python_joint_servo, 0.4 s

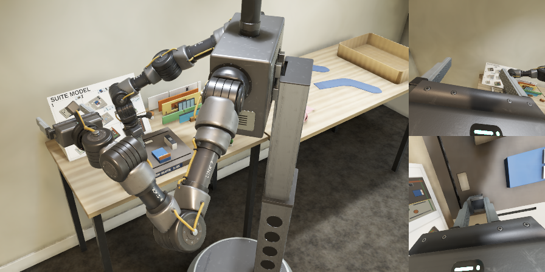R joints 64 -5 -108 27 -74 -1 78, 539 -149 855, -16 -17 -97, -75 66 1, 31. L joints 2 57 50 125 -65 12 -98, 465 442 1406, 82 -56 -7, -57 -82 -6, 110. Torso joints 932. Base. Camera -134 1226 2022, 21 -77 -60, -97 -26 1
right.servo_j([1.123, -0.092, -1.884, 0.466, -1.284, -0.020, 1.355])
right.gripper.move(0.031)
left.servo_j([0.039, 0.987, 0.878, 2.182, -1.129, 0.212, -1.719])
left.gripper.move(0.110)
torso.move(0.932)
base.move(0.000, 0.000, 0.000)

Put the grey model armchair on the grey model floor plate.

right.servo_j([1.110, -0.113, -1.905, 0.415, -1.270, -0.001, 1.333])
right.gripper.move(0.000)
left.servo_j([0.041, 0.988, 0.874, 2.181, -1.128, 0.211, -1.719])
